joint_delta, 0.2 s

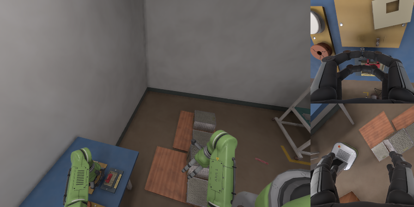R joints 26 -39 61 96 130 153 155, 367 -277 1013, 14 17 -97, 52 -85 -7, 126, tips 18 -74 147, 18 74 147, -18 74 147, -18 -74 147. L joints 11 -22 73 31 149 103 -69, 446 266 853, -5 -2 -100, 90 -44 -4, 3, tips 18 9 131, 18 -10 131, -18 -6 129, -18 6 129. Torso joints 831. Base. Camera 115 -15 1687, 74 -14 -65, -19 -98 0

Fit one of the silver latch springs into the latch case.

R500501500499500500500500 L423484517505467552559497t500494497i500510494m500505497r500495497 B500500500
